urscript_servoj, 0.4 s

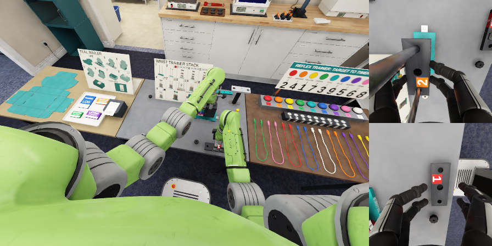R joints -11 -33 74 58 137 123 -34, 428 -133 63, -1 0 -100, -100 -4 1, 63, tips 18 -13 146, 18 66 147, -18 66 146, -18 -13 147. L joints -24 37 31 32 41 -121 65, 616 -37 141, 2 0 -100, -100 0 -2, 43, tips 18 3 146, 18 -56 147, -18 -56 147, -18 3 146. Torso joints 723. Base. Camera 101 12 793, 49 10 -87, 19 -98 0
servoj([-0.1844, -0.5746, 1.2895, 1.0105, 2.3981, 2.1473, -0.5997]) # right
rq_move(128) # right
set_thumb([0.018, -0.013, 0.146]) # right
set_index([0.018, 0.066, 0.147]) # right
set_middle([-0.018, 0.066, 0.146]) # right
set_ring([-0.018, -0.013, 0.147]) # right
servoj([-0.4155, 0.6413, 0.5343, 0.5512, 0.7141, -2.1037, 1.1362]) # left
rq_move(167) # left
set_thumb([0.018, 0.003, 0.146]) # left
set_index([0.018, -0.056, 0.147]) # left
set_middle([-0.018, -0.056, 0.147]) # left
set_ring([-0.018, 0.003, 0.146]) # left
set_torso([0.723])
set_base([0.000, 0.000, 0.0000])

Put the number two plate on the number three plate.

servoj([-0.1848, -0.5763, 1.2897, 1.0121, 2.3982, 2.1468, -0.5990]) # right
set_thumb([0.018, -0.014, 0.147]) # right
servoj([-0.4164, 0.6323, 0.5446, 0.5584, 0.7148, -2.1087, 1.1400]) # left
rq_move(132) # left
set_thumb([0.018, 0.017, 0.146]) # left
set_index([0.018, -0.063, 0.147]) # left
set_middle([-0.018, -0.063, 0.147]) # left
set_ring([-0.018, 0.013, 0.147]) # left
set_base([0.000, 0.000, 0.0001])
